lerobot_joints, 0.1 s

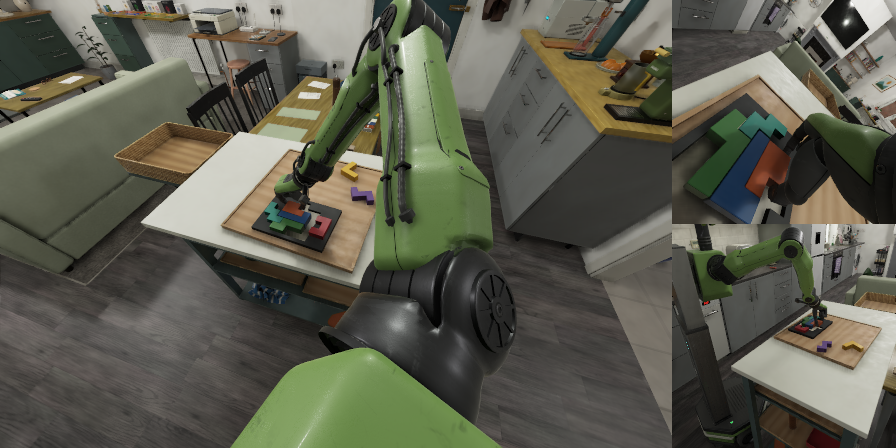R joints -50 128 109 -17 110, 505 -379 43, 5 -17 -98, 96 27 0, 31, tips 15 14 124, 15 75 125, 6 45 63, -10 43 56. Torso joints 683. Base. Head -53 52. Camera 95 -61 571, 37 -50 -78, -80 -60 0
{"j1.pos": -50.5, "j2.pos": 128.2, "j3.pos": 108.5, "j4.pos": -16.6, "j5.pos": 109.8, "grip.pos": 32, "thumb_x.pos": 14.6, "thumb_y.pos": 14.2, "thumb_z.pos": 124.1, "index_x.pos": 15.0, "index_y.pos": 74.7, "index_z.pos": 125.0, "middle_x.pos": 6.4, "middle_y.pos": 44.8, "middle_z.pos": 62.7, "ring_x.pos": -10.0, "ring_y.pos": 42.9, "ring_z.pos": 55.9, "t1.pos": 682.5, "forward.pos": 0.0, "left.pos": 0.0, "turn_left.pos": 0.0, "pan.pos": -53.3, "tilt.pos": 51.7}

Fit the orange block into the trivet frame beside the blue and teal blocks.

{"j1.pos": -48.8, "j2.pos": 126.0, "j3.pos": 109.5, "j4.pos": -17.2, "j5.pos": 108.0, "grip.pos": 40, "thumb_x.pos": 14.6, "thumb_y.pos": 10.9, "thumb_z.pos": 124.1, "index_x.pos": 15.0, "index_y.pos": 83.4, "index_z.pos": 125.1, "middle_x.pos": 6.4, "middle_y.pos": 43.8, "middle_z.pos": 67.2, "ring_x.pos": -9.9, "ring_y.pos": 41.4, "ring_z.pos": 60.4, "t1.pos": 682.4, "forward.pos": 0.1, "left.pos": 0.0, "turn_left.pos": 0.0, "pan.pos": -53.2, "tilt.pos": 51.7}
